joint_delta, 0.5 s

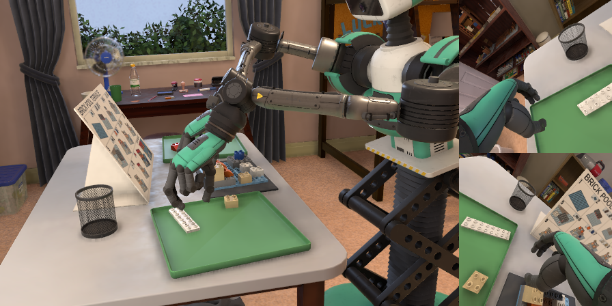R joints 122 27 -114 95 68 -67 85, 610 -64 104, -1 -1 -100, 99 -17 0, 44, tips 15 17 124, 24 76 125, 6 76 125, -10 40 66, -21 40 59. L joints 101 40 -86 81 60 -69 52, 687 193 118, 0 0 -100, -99 -12 0, 39, tips 15 -20 124, 23 -73 125, 7 -74 125, -10 -40 66, -22 -39 60. Torso joints 172. Base. Camera 830 967 459, -26 -92 -30, -96 29 -4

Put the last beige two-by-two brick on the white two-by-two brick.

R462387497513462464637501t500500500i500500500r500500500l500500500 L501501500503497499502501t500500500i500500500m500500500l500500500 T498 B500500500
